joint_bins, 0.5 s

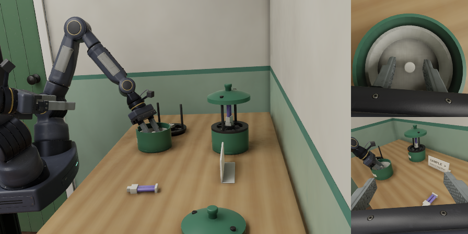R joints 37 -22 -24 119 54 89 65, 285 -323 315, 73 64 -24, 66 -75 -2, 110. L joints -16 26 -13 118 17 11 129, 488 130 55, 44 -30 -85, -57 -82 -1, 44. Torso joints 435. Camera 617 -1289 526, -3 96 -27, 100 0 -8

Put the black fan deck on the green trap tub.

128 128 128 128 128 128 128 255 72 97 81 124 104 167 164 101 128
